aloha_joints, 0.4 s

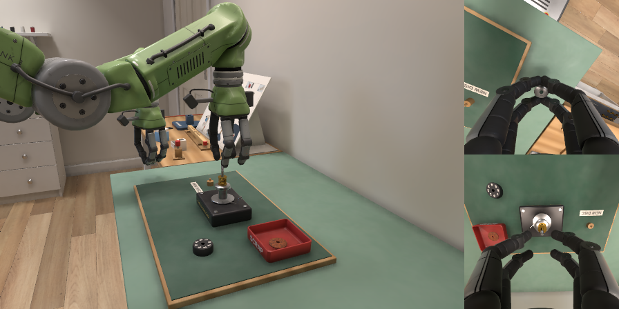R joints -18 10 36 68 118 150 45, 532 -52 144, 1 0 -100, -1 100 0, 30, tips 18 -23 147, 18 23 147, -18 23 146, -18 -23 146. L joints 6 -21 39 91 127 139 57, 407 230 64, 0 0 -100, -44 90 0, 0, tips 19 4 146, 18 -7 146, -18 -7 146, -18 4 146. Torso joints 733. Base. Camera 296 -670 369, 35 88 -32, 93 -37 0
[0.099, -0.370, 0.683, 1.580, 2.214, 2.425, 0.997, 0.00, 0.019, 0.004, 0.146, 0.018, -0.007, 0.146, -0.018, -0.007, 0.146, -0.018, 0.004, 0.146, -0.312, 0.182, 0.631, 1.183, 2.057, 2.622, 0.792, 0.24, 0.018, -0.023, 0.147, 0.018, 0.023, 0.147, -0.018, 0.023, 0.146, -0.018, -0.023, 0.146, 0.733, 0.000, 0.000, 0.000]

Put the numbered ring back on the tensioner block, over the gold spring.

[0.099, -0.370, 0.684, 1.581, 2.214, 2.425, 0.997, 0.00, 0.019, -0.005, 0.141, 0.018, 0.007, 0.139, -0.018, 0.006, 0.140, -0.018, -0.010, 0.139, -0.211, -0.138, 0.949, 1.238, 1.892, 2.806, 0.521, 0.25, 0.018, -0.023, 0.146, 0.018, 0.023, 0.146, -0.018, 0.023, 0.146, -0.018, -0.024, 0.146, 0.733, 0.000, 0.000, 0.000]
